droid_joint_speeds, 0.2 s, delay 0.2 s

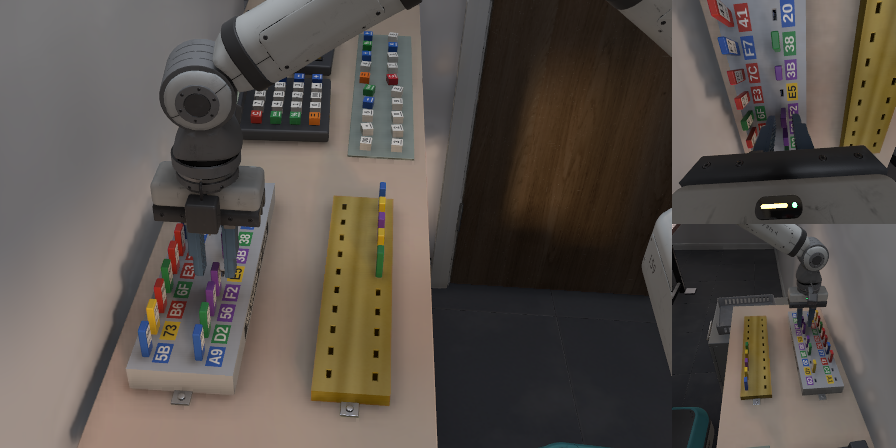R joints -10 46 77 0 57 -83, 696 110 44, 0 0 -100, -100 -5 0, 23. Torso joints 452. Camera 498 773 636, 8 -78 -62, -99 -12 3

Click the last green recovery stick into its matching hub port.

[0.08, -0.50, 0.84, 0.00, -0.34, -0.08, 0.79, 0.000]
